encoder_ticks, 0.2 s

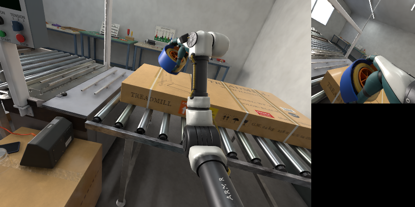R joints 91 44 76 29 -79 5, 653 -580 274, 60 -10 -80, 74 -31 59, 96, tips 19 -19 119, 22 114 118, 5 117 118, -12 122 112, -28 112 97. Torso joints 130. Base. Head -42 16. Camera 208 -66 383, 60 -64 -47, -64 -74 19
3080,2548,2918,2380,1149,2099,96,19,-19,119,22,114,118,5,117,118,-12,122,112,-28,112,97,130,0,0,2048,1569,2230

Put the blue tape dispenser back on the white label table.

3081,2549,2919,2380,1148,2099,96,17,8,126,21,95,123,5,105,120,-11,115,115,-28,112,97,130,15,-12,2014,1568,2230
